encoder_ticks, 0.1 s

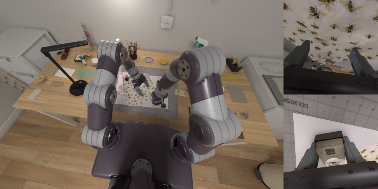R joints -24 15 31 116 0 14 1, 348 -62 24, 7 3 -100, -40 92 0, 56. L joints -5 46 10 94 40 55 -135, 426 39 28, -30 -51 -81, 93 -36 -11, 94. Torso joints 580. Base. Camera 8 9 689, 49 6 -87, 13 -99 0
1776,2215,2401,3364,2043,2213,2056,56,1992,2568,2163,3113,2507,2677,514,94,580,0,0,2048

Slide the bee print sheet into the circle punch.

1775,2202,2416,3379,2027,2168,2074,46,1991,2571,2163,3111,2504,2679,518,94,580,0,0,2048
